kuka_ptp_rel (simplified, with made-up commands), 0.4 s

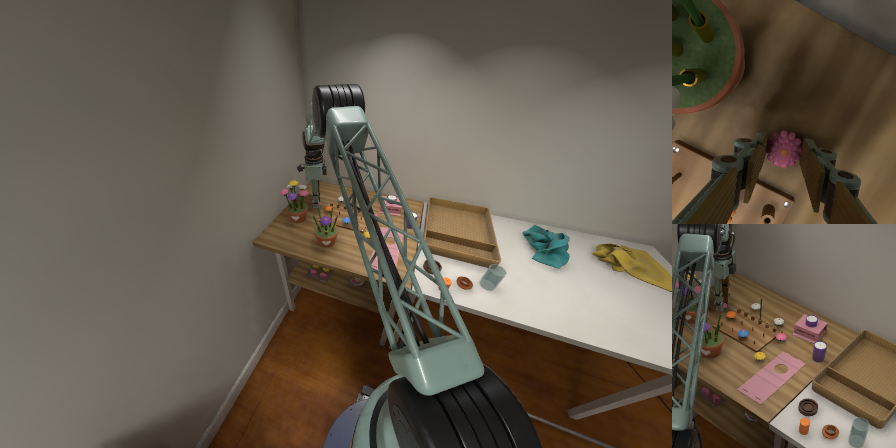R joints 13 62 60 0 57 -74, 1022 -222 36, 0 0 -100, 87 -49 0, 42. Torso joints 101. Base. Head -28 40. Camera 55 170 740, 68 -36 -64, -47 -88 0

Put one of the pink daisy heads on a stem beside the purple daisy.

PTP_REL {A1 -0.27, A2 -4.53, A3 3.43, A4 -1.32, A5 0.89, A6 4.97}
GRIP(40.7)
